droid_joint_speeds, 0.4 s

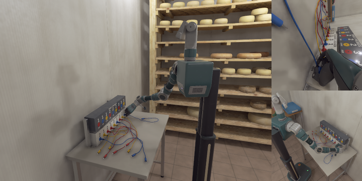R joints 13 36 22 42 86 -63 -151, 503 -527 33, 63 -25 -74, 35 94 -1, 1, tips 18 35 106, 19 58 107, 6 43 66, -10 40 60, -21 40 55. Torso joints 866. Base. Camera 412 1026 733, -1 -96 -27, -100 1 -2

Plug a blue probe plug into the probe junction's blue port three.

[-0.40, -0.04, 0.12, 0.62, -0.03, 0.08, 0.55, 0.85, 0.000, -0.007, -0.003, -0.001, 0.010, 0.001, 0.000, 0.000, 0.013, 0.000, -0.001, 0.011, -0.002, 0.000, 0.008, 0.000, 0.001, 0.000, -0.001]
